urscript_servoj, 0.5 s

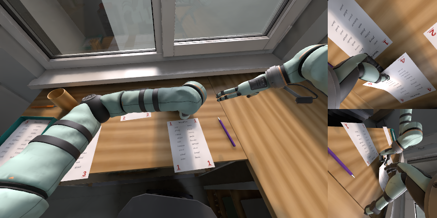R joints 62 73 -27 106 131 -83 -42, 546 -218 128, 37 7 -93, -18 98 0, 81, tips 12 -19 98, 18 98 99, 4 98 100. L joints 88 25 -62 101 90 -120 -34, 548 -22 50, 85 16 -50, 45 29 85, 0, tips 12 -32 105, 14 -43 106, 5 -37 58. Torso joints 119. Base. Head 6 36. Camera 237 8 449, 59 9 -80, 10 -99 -3
servoj([1.0757, 1.2773, -0.4692, 1.8570, 2.2868, -1.4558, -0.7337]) # right
rq_move(0) # right
set_thumb([0.012, -0.019, 0.098]) # right
set_index([0.018, 0.098, 0.099]) # right
set_middle([0.004, 0.098, 0.100]) # right
servoj([1.5293, 0.4373, -1.0869, 1.7687, 1.5779, -2.0910, -0.6016]) # left
rq_move(255) # left
set_thumb([0.012, -0.032, 0.105]) # left
set_index([0.014, -0.043, 0.106]) # left
set_middle([0.005, -0.037, 0.058]) # left
set_torso([0.119])
set_base([0.000, 0.000, 0.0000])
set_head([0.1067, 0.6281])

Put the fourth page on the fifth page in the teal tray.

servoj([1.0745, 1.2759, -0.4692, 1.8579, 2.2845, -1.4545, -0.7333]) # right
set_index([0.018, 0.097, 0.099]) # right
servoj([1.6485, 0.4725, -1.0525, 1.7741, 1.7388, -2.1439, -0.5597]) # left
set_thumb([0.013, -0.040, 0.103]) # left
set_index([0.015, -0.038, 0.104]) # left
set_middle([0.005, -0.037, 0.057]) # left
set_base([0.000, 0.000, -0.0004])
